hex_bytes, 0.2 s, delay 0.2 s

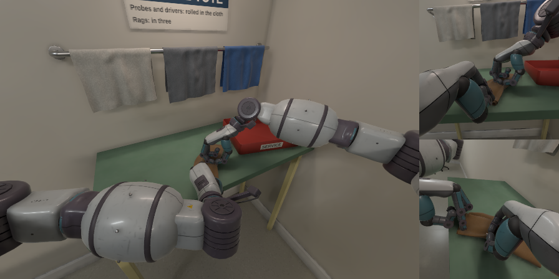R 22 426 474, -5 96 -29, -98 0 17, 0, tips 25 48 131, 28 69 133, 9 54 88. L 2 424 393, 17 76 63, 63 41 -66, 0, tips 29 -53 100, 29 -51 150, 8 -54 93. Base. Head -17 33. Camera 438, 0 54 84, 100 0 0

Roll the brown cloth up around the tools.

8467FA806800800800FF17FE7F181280180D80D7FF8027EF800800800800800800FFF800800800800800800800800800800800800800800
